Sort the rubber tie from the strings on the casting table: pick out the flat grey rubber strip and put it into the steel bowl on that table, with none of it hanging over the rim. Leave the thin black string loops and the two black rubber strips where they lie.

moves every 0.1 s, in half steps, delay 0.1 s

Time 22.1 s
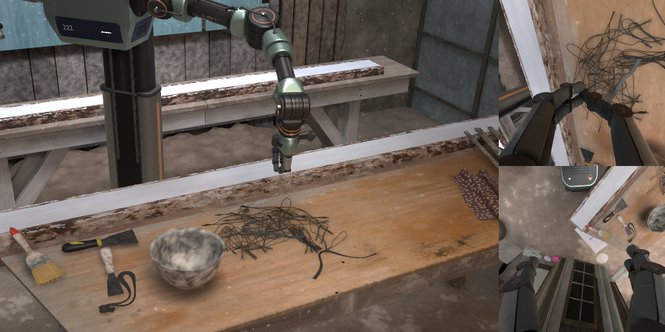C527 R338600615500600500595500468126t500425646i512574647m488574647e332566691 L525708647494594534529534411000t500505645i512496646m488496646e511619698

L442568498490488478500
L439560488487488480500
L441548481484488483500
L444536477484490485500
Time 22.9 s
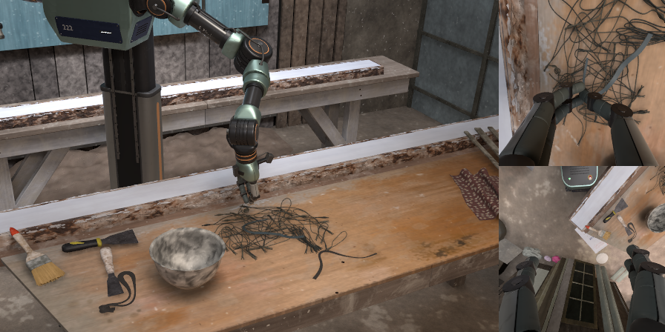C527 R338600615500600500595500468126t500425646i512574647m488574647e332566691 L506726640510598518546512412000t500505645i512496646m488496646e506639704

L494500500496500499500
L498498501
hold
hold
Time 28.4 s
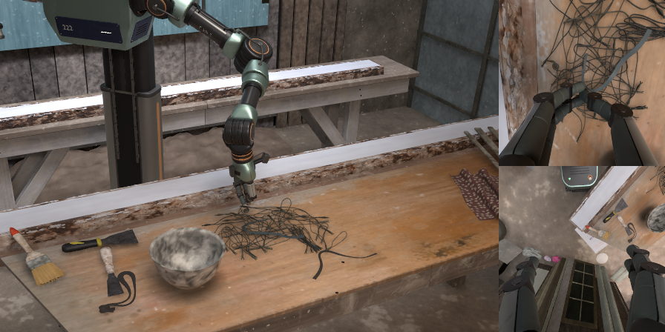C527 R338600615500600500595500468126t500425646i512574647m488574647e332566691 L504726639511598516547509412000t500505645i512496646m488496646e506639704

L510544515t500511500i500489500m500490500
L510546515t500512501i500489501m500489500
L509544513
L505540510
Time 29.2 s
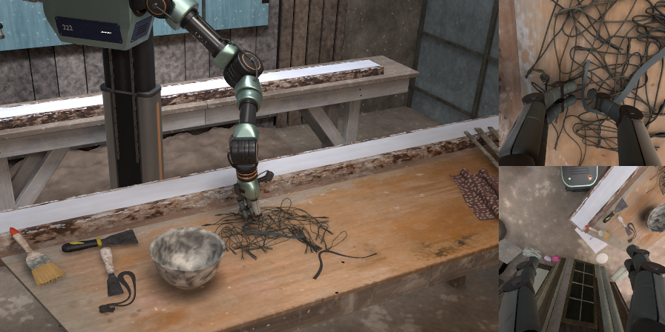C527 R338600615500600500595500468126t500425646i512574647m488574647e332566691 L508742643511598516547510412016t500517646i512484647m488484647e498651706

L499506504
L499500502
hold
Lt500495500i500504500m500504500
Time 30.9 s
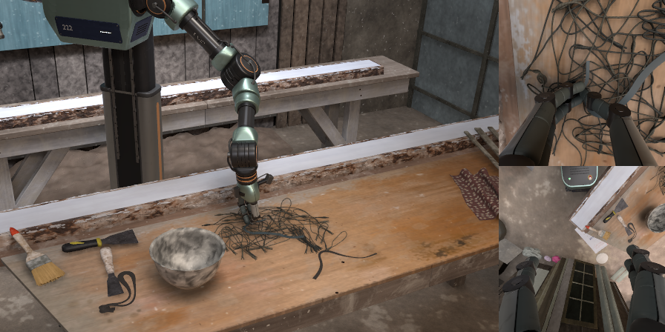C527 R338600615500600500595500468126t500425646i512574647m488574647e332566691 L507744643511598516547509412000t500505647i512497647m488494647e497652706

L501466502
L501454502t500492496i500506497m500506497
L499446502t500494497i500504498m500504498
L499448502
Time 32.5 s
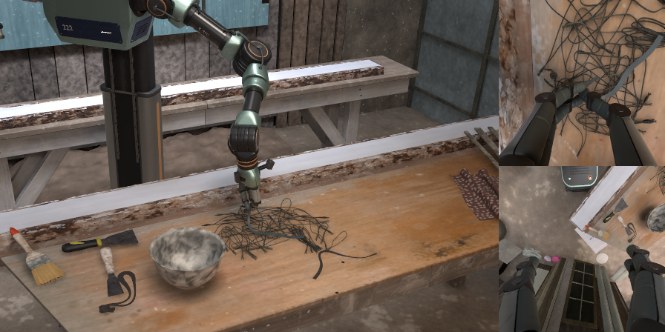C527 R338600615500600500595500468126t500425646i512574647m488574647e332566691 L508732643511598516547509412000t500504646i512497647m488496647e505641706

hold
hold
hold
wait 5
L499478502504498499500
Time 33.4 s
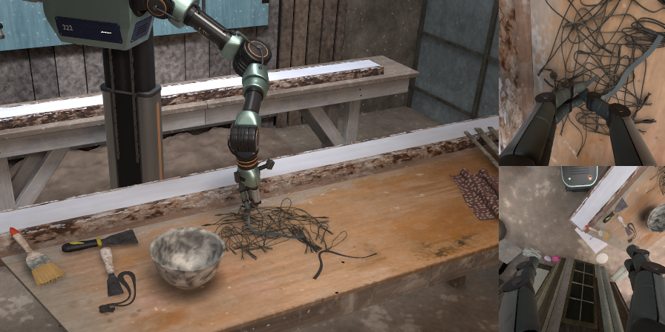C527 R338600615500600500595500468126t500425646i512574647m488574647e332566691 L508732643511598516547509412000t500504646i512497647m488496647e505641706

L499454502508498500500
L498428499513500500500
L498410501517502499500
L496398499520502497500
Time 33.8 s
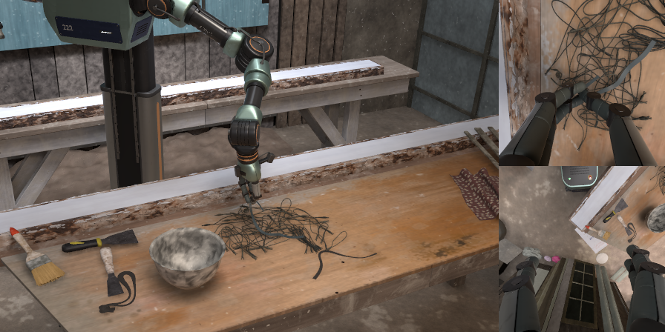C527 R338600615500600500595500468126t500425646i512574647m488574647e332566691 L508724643511597521547514413000t500504646i512497647m488496647e507636704

L495390496520502497500i500505498m500505498
L494388492517502499500t500493497
L491388489513502500500t500492496i500506497m500506497
L486390483508502500500t500491496i500507497m500507497
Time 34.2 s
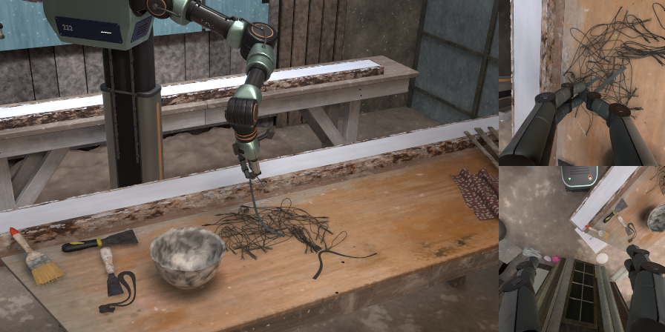C527 R338600615500600500595500468126t500425646i512574647m488574647e332566691 L507703641513593533546524415000t500504646i512497647m488496647e509625698

L482394476501502502500t500490495
L477400466492504506500t500491496
L469406456485506508500t500492496i500506497
L462420445478506510500t500494497i500504498m500504498
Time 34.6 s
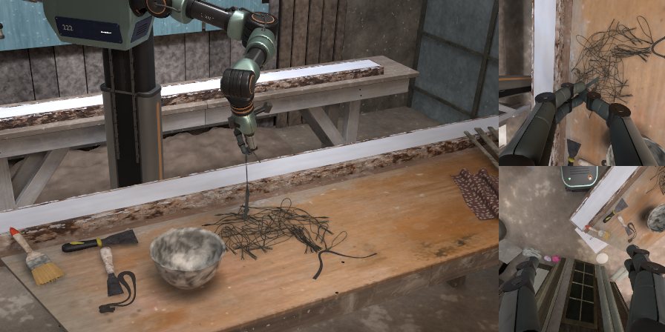C527 R338600615500600500595500468126t500425646i512574647m488574647e332566691 L503681635512593534544526414000t500504646i512497647m488496647e510616693

L456430437472506511500i500505498m500505498
L454442430465506513500t500493497
L450450423463504514500
L447460418464502515500
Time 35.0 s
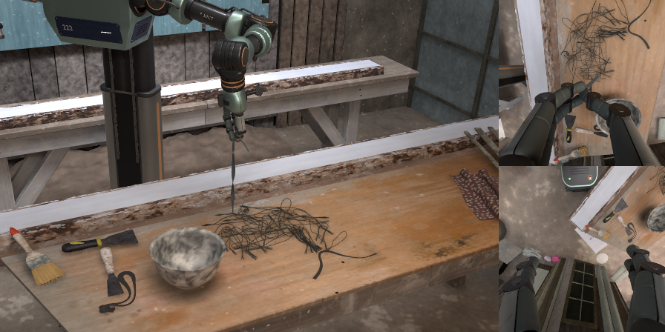C527 R338600615500600500595500468126t500425646i512574647m488574647e332566691 L495667621506599516539512409000t500504646i512497647m488496647e508618690

L446470415468498516500
R498500506 L444478413470496516500t500492496i500506497m500506497
L444486413471494514500t500491496i500507497m500507497
L442494412473492513500t500490495
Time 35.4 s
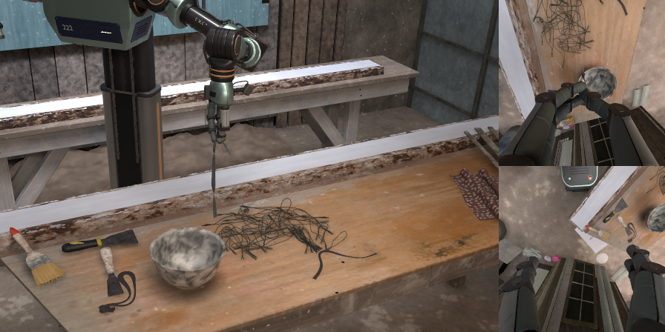C527 R338600615500600500595500468126t500425646i512574647m488574647e332566691 L484660603495600493539495408000t500504646i512497647m488496647e499629681

L444502415478490512500t500489495i500508497m500508497
L448512420483488509500
L454522428488488505500
L464538446496488501500i500508496
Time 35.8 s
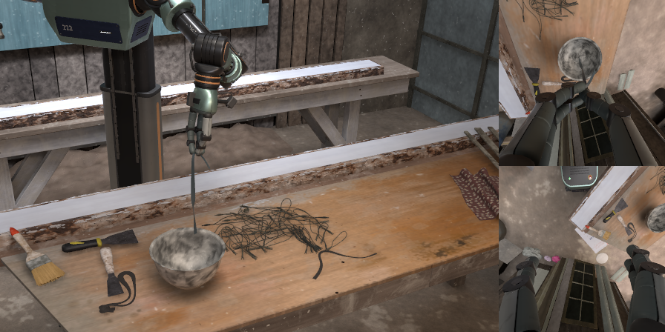C527 R338600614500600500595500468126t500425646i512574647m488574647e332566691 L473661584487596477546485412000t500504646i512498647m488496647e485637670

L475548465503490497500
L486548483508490494500
L493542494510492493500t500492496i500506497m500506497
L498532501511494491500t500494497i500504498m500504498
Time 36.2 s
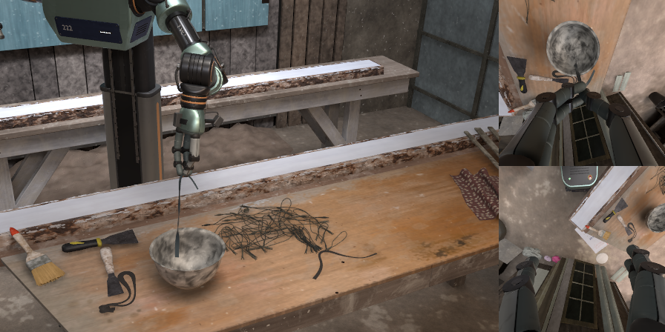C527 R338600614500600500595500468126t500425646i512574647m488574647e332566691 L467670575489597477552486416000t500504646i512498647m488496647e473640664

L499522504511494491500
hold
L497500503
hold
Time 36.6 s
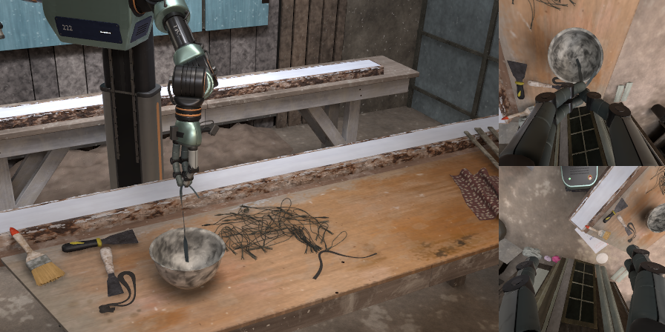C527 R338600614500600500595500468126t500425646i512574647m488574647e332566691 L467675574495599484555489417000t500504646i512498647m488496647e467640661

hold
hold
hold
hold
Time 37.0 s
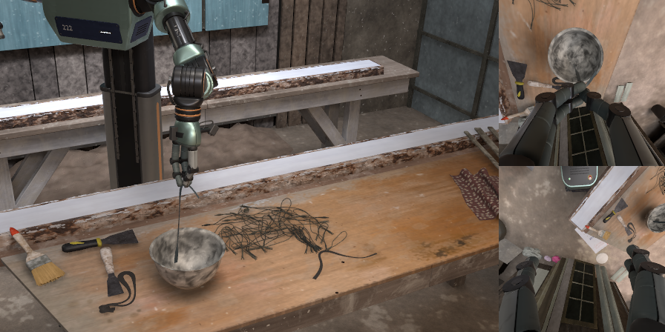C527 R338600614500600500595500468126t500425646i512574647m488574647e332566691 L467676574495599484555489417000t500504646i512498647m488496647e467640661

hold
hold
hold
hold
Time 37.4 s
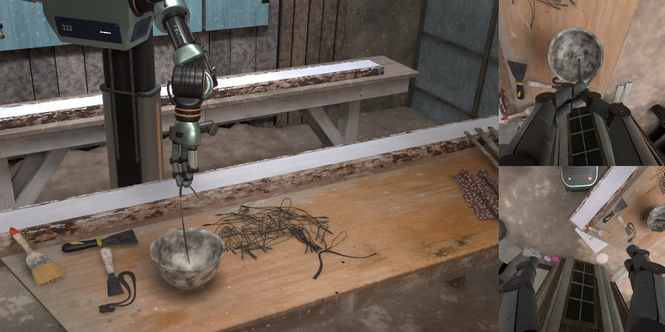C527 R338600614500600500595500468126t500425646i512574647m488574647e332566691 L467676574495599484555489417000t500504646i512498647m488496647e467640661

hold
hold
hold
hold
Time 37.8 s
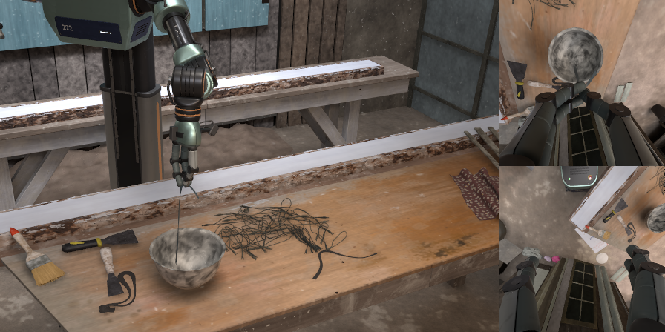C527 R338600614500600500595500468126t500425646i512574647m488574647e332566691 L467676574495599484555489417000t500504646i512498647m488496647e467640661

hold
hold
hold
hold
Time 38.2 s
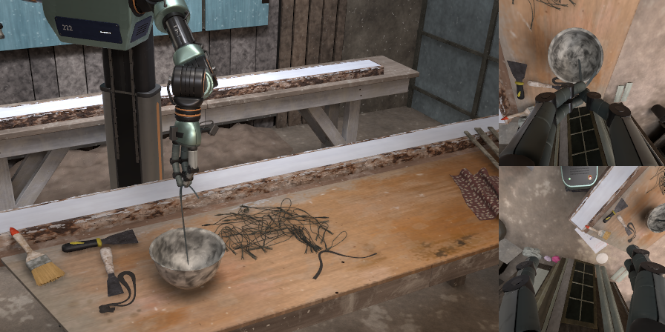C527 R338600614500600500595500468126t500425646i512574647m488574647e332566691 L467676574495599484555489417000t500504646i512498647m488496647e467640661

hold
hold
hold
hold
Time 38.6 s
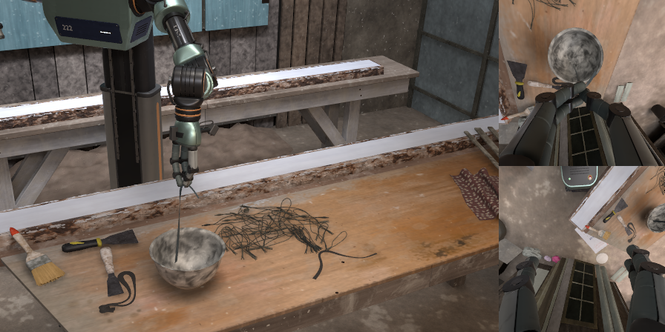C527 R338600614500600500595500468126t500425646i512574647m488574647e332566691 L467676574495599484555489417000t500504646i512498647m488496647e467640661

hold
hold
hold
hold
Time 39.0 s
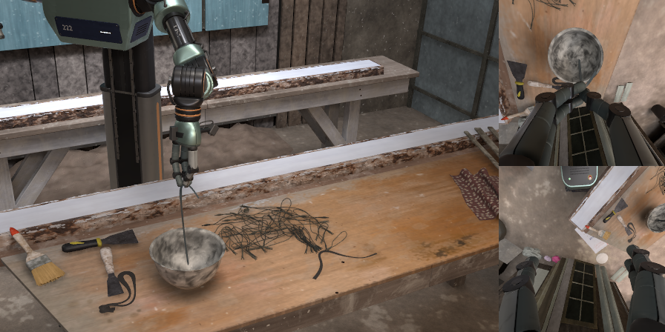C527 R338600614500600500595500468126t500425646i512574647m488574647e332566691 L467676574495599484555489417000t500504646i512498647m488496647e467640661

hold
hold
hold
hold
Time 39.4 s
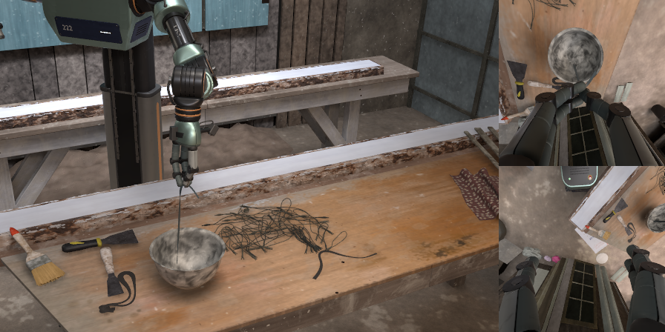C527 R338600614500600500595500468126t500425646i512574647m488574647e332566691 L467676574495599484555489417000t500504646i512498647m488496647e467640661

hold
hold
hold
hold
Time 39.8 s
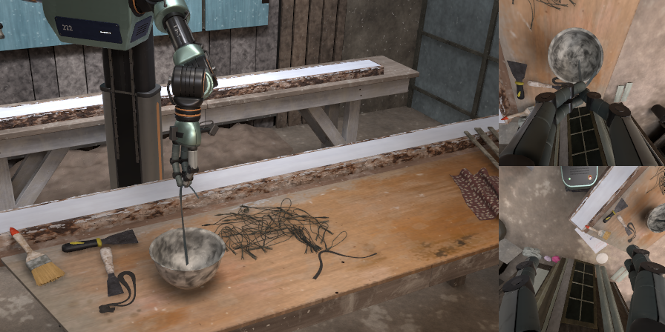C527 R338600614500600500595500468126t500425646i512574647m488574647e332566691 L467676574495599484555489417000t500504646i512498647m488496647e467640661

L499518504502500501500
L499542502506498502500
L499566502506496502500
L499580502506496502500
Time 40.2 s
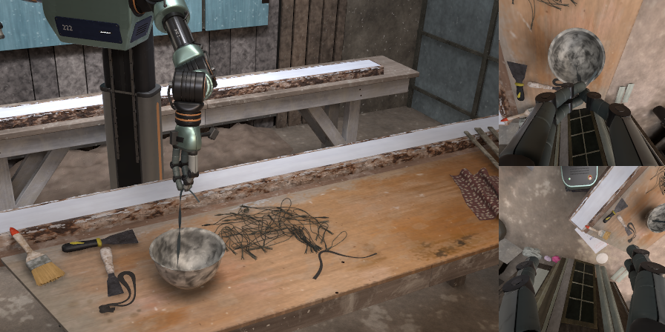C527 R338600615500600500595500468126t500425646i512574647m488574647e332566691 L467680575495599486555491417000t500504646i512498647m488496647e466641661

L498590501506496500500
L498590501504496499500t500493497
L498590501i500505498m500505498
L499592502498498499500t500492496i500506497m500506497
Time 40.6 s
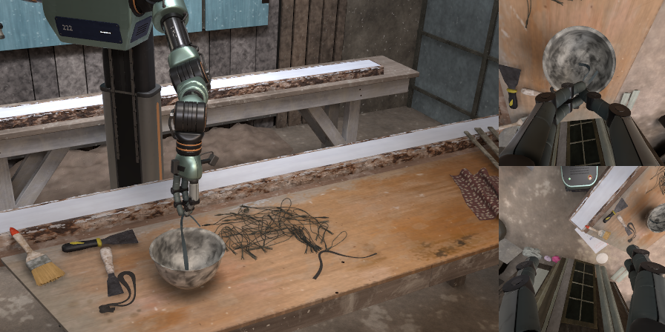C527 R338600614500600500595500468126t500425646i512574647m488574647e332566691 L467701574495599490558495419000t500504646i512498647m488496647e461642659

L500590500494498498500t500491496
L499590502490498497500t500490495i500507497m500507497
L498584501487498496500t500489495m500508497
L498578501485498495500
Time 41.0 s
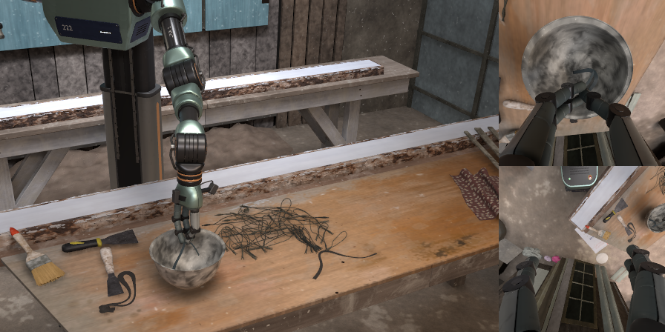C527 R338600614500600500595500468126t500425646i512574647m488574647e332566691 L467718573495599487559493419000t500504646i512498647m488496647e458642658

L500562500485500495500
L498550499485502495500i500508496
L498536499487504494500
L499522502489504495500t500492496i500506497m500505497
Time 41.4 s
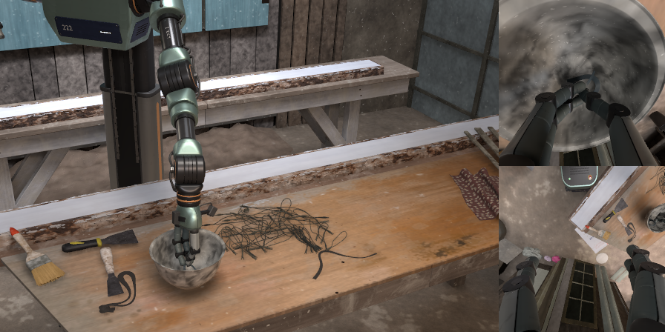C527 R338600614500600500595500468126t500425646i512574647m488574647e332566691 L467733572498597477558483421000t500504646i512497647m488496647e454642657

L499508504t500494497i500504498m500504498e493492494
L498500506
hold
hold
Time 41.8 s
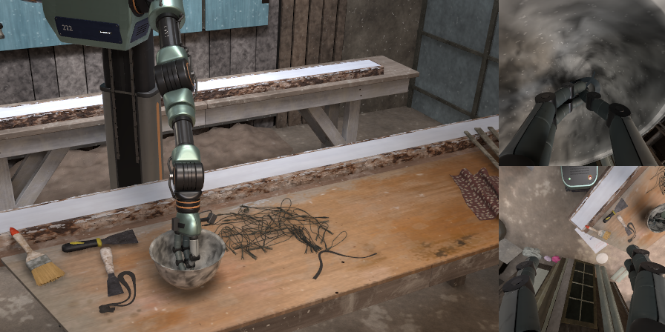C527 R338600614500600500595500468126t500425646i512574647m488574647e332566691 L467736571500596473556478421000t500504646i512497647m488496647e452640656

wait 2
Lt500496498i500502499m500502499
Lt500505499i500493500m500494500
Lt500515500i500484500m500485500
Lt500519500i500482500m500482500
Li500483500m500484500
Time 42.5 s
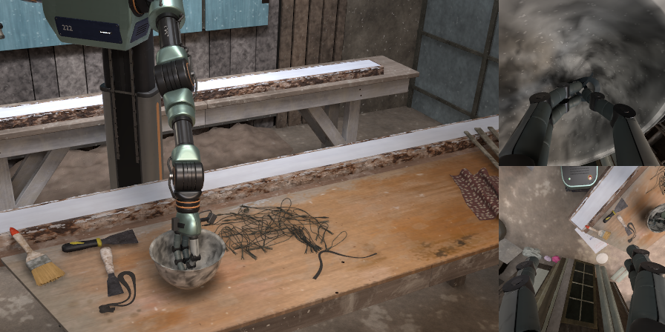C527 R338600614500600500595500468126t500425646i512574647m488574647e332566691 L467736571500596473556478421013t500516646i512486647m488485647e452640656

Li500488499m500488499
Li500492499m500492499
Li500499500m500499500
L498486508504502501500i500502501m500502501
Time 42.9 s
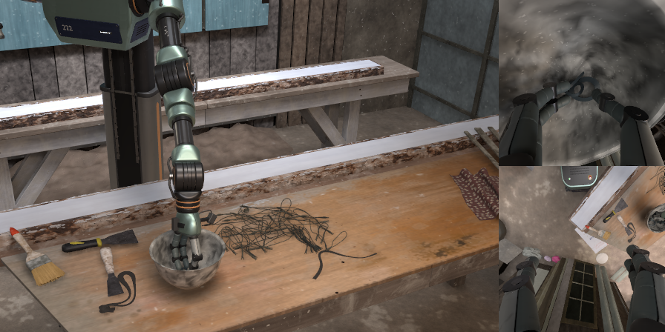C527 R338600614500600500595500468126t500425646i512574647m488574647e332566691 L467736571500596473556478421032t500523646i512474646m488474646e452640656

L499474512509502505500i500504501m500504501
L499456512513504506500i500503500e509484492
L500442515517506507500e512486495
L500426515519508506500t500509500i500492500m500492500e518498503
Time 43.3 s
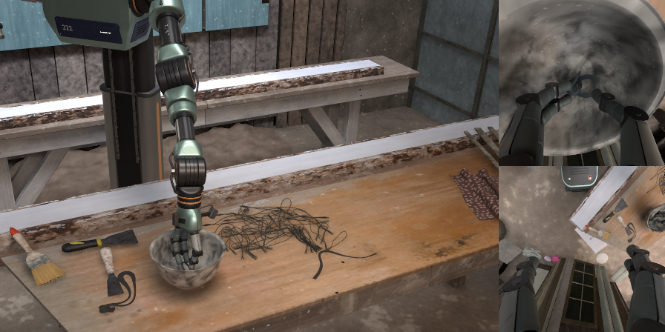C527 R338600614500600500595500468126t500425646i512574647m488574647e332566691 L467731572496598480555485418029t500523646i512477647m488478647e453639655

L501414519519510506500t500516500i500484500m500484500e520504504
L499410518517510505500
L500404515513510504500
L497414512510510503500
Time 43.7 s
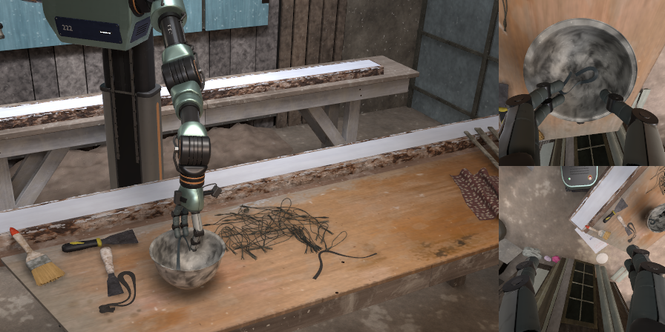C527 R338600614500600500595500468126t500425646i512574647m488574647e332566691 L468715575492599492550498413056t500537646i512464647m488465647e458639656

L497426510504510499500i500499500
L498444508501510498500
L498460506499510498500
L499474504499506498500
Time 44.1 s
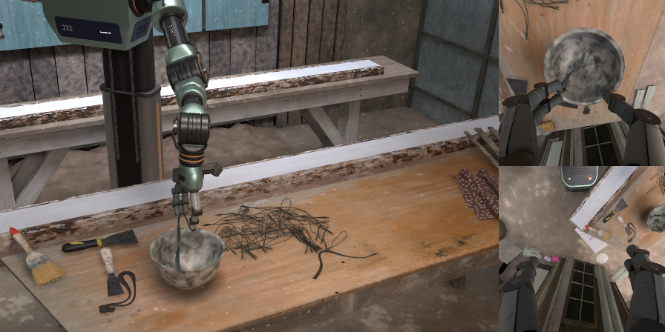C527 R338600614500600500595500468126t500425646i512574647m488574647e332566691 L467701576492600496543500410060t500539646i512462647m488463647e461640658

hold
hold
hold
L497496503
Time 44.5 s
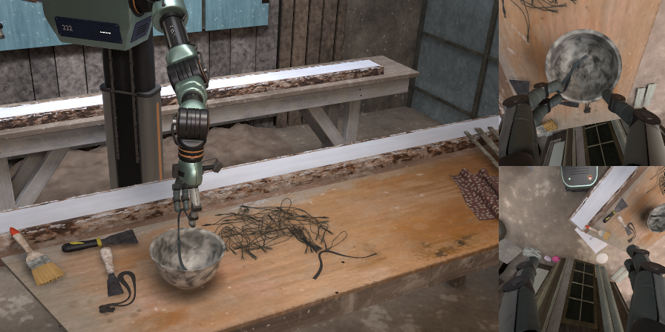C527 R338600614500600500595500468126t500425646i512574647m488574647e332566691 L467699576493600496542499409060t500539646i512462647m488463647e461640658

hold
hold
L496496505
hold
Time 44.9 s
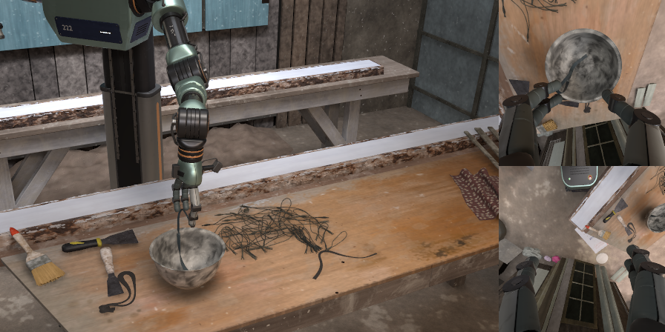C527 R338600614500600500595500468126t500425646i512574647m488574647e332566691 L467699576493600495542499409060t500539646i512462647m488463647e461640658

hold
hold
hold
hold
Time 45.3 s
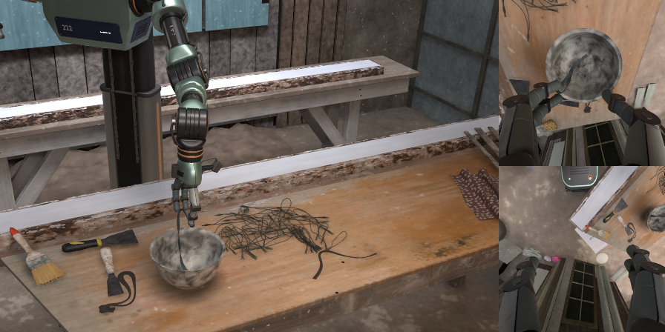C527 R338600614500600500595500468126t500425646i512574647m488574647e332566691 L467699576493600495542499409060t500539646i512462647m488463647e461640658

hold
hold
hold
hold
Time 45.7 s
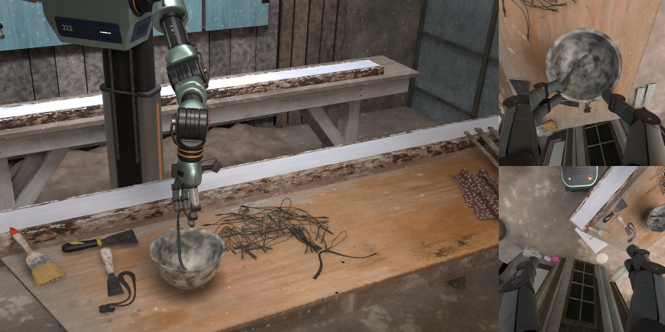C527 R338600614500600500595500468126t500425646i512574647m488574647e332566691 L467699576493600495542499409060t500539646i512462647m488463647e461640658

hold
hold
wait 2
L500512500496498499500t500492500i500508500m500508500
L502530494494498498500t500488500i500512500m500512500
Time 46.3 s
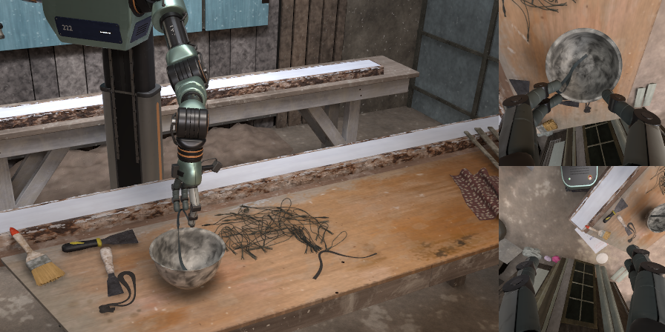C527 R338600614500600500595500468126t500425646i512574647m488574647e332566691 L467699576493600495542499409060t500539646i512462647m488463647e461640658

L500552492492496498500t500488500i500512500m500512500
L498564491490496497500t500498500i500501500m500501500
L499576496488496497500t500495499i500504499m500504499
L500576500488496497500t500496500i500504500m500504500
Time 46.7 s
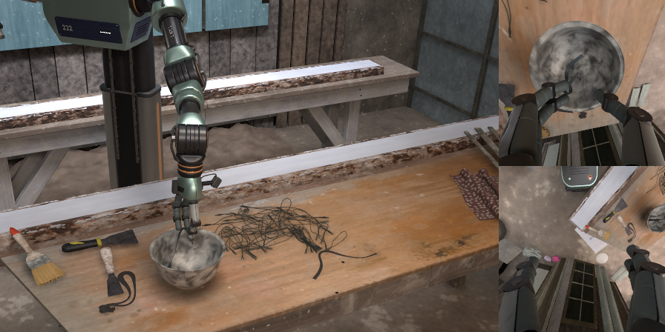C527 R338600614500600500595500468126t500425646i512574647m488574647e332566691 L467711573494599490544493411040t500529646i512472647m488472647e459641658

L499568504488498497500t500497499i500503499m500503499
L499556504488498497500t500495499i500505499m500504499
L499546504491500495500t500499500i500501500m500501500
L498538506491500495500t500496500i500503500m500502500
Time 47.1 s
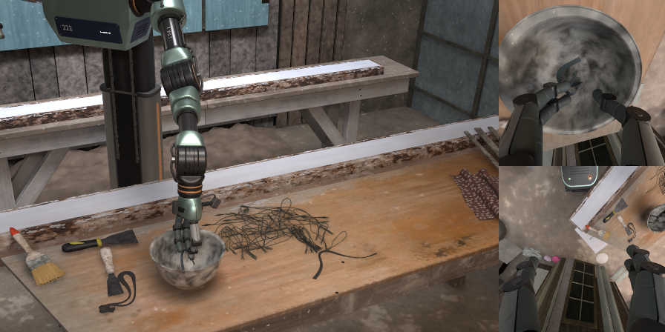C527 R338600614500600500595500468126t500425646i512574647m488574647e332566691 L468725572497598482546485412030t500524645i512476646m488477646e456642658

L496526505492502498500t500500501m500501501
L498520508494504498500t500498500m500501500
Lt500501500
L498498506
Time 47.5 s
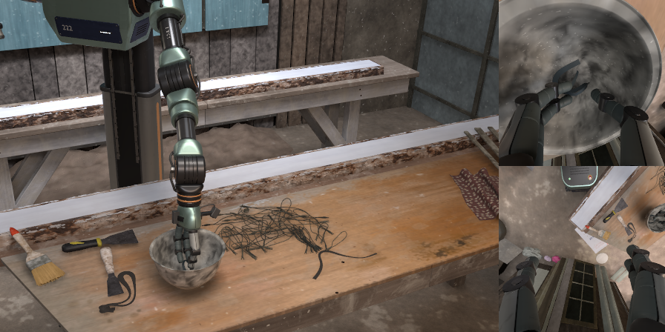C527 R338600614500600500595500468126t500425646i512574647m488574647e332566691 L468732572498597478544481412027t500522645i512478646m488478646e455642657

hold
Li500500501m500499501
hold
hold
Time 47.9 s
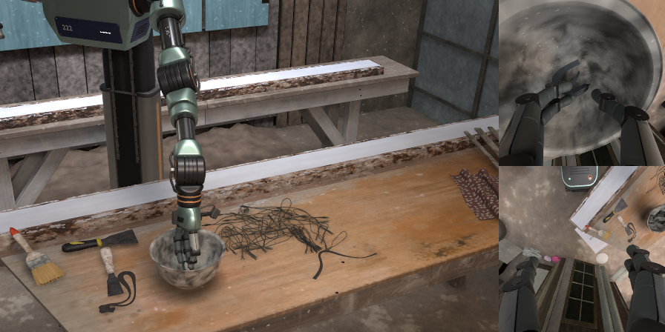C527 R338600614500600500595500468126t500425646i512574647m488574647e332566691 L468732572498597478543481412028t500523645i512477647m488478647e454642657

Lt500497501i500501500m500501501
Lt500482502i500505503m500504504
Lt500461498i500508506m500508507
Lt500446487i500507508m500510507
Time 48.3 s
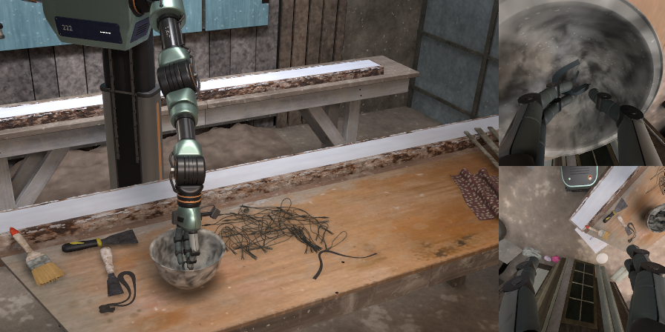C527 R338600614500600500595500468126t500425646i512574647m488574647e332566691 L468732572498597478544481412018t500514647i512479649m488479650e454642657

Lt500455484i500510505m500511504
Lt500473487i500508502m500507501
Li500509500m500507500
Lt500491494i500506499m500508498
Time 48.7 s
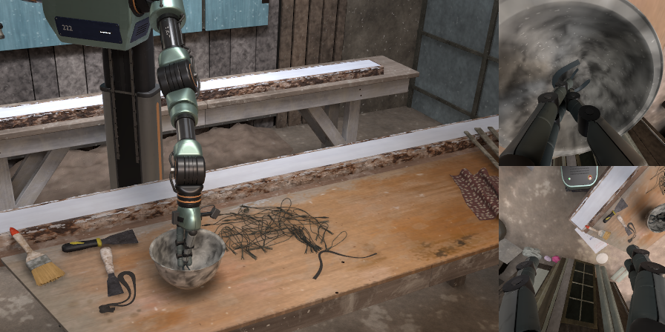C527 R338600614500600500595500468126t500425646i512574647m488574647e332566691 L468732572498597478544481412000t500480644i512478657m488479657e454642657

Lt500494495i500518490m500517491
Lt500508501i500518475m500517475
Lt500516502i500513458m500511458
Lt500517503i500506460m500506460
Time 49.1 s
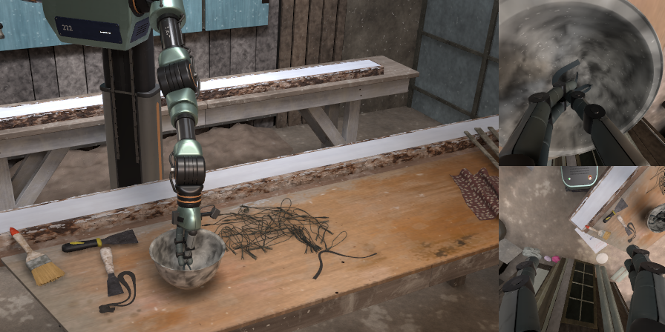C527 R338600614500600500595500468126t500425646i512574647m488574647e332566691 L468732572498597478544481412000t500481641i512489639m488489639e454642657

Lt500515504i500500470m500504469
Lt500518510i500502480m500502483
Lt500519512m500504487
Lt500521515i500505485m500504488
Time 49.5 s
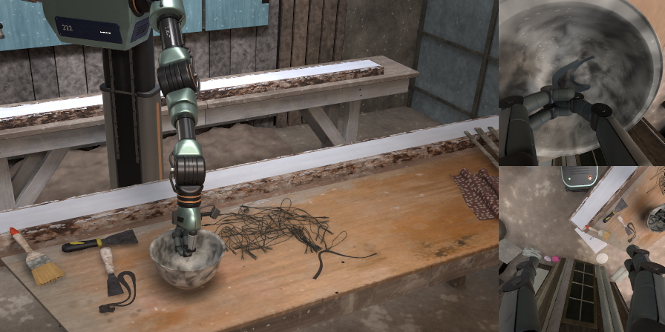C527 R338600614500600500595500468126t500425646i512574647m488574647e332566691 L468732572498597478544481412000t500473627i512483623m488483623e454642657

hold
Lt500520516i500505487
Li500504487m500504490
Lt500527520m500503490
